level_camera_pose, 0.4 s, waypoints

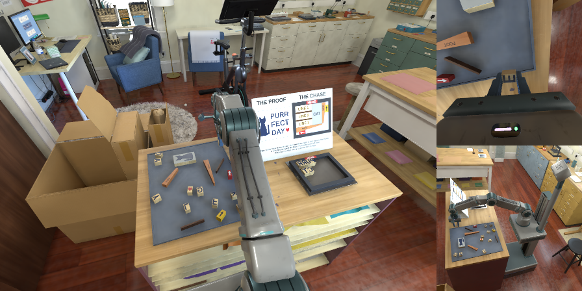R 11 659 769, 0 100 -1, -16 1 99, 29. Base. Camera 720, 0 67 75, 100 0 0
R503665442500600499484501599029 B500500500

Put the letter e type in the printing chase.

R513660420500600499482501598000
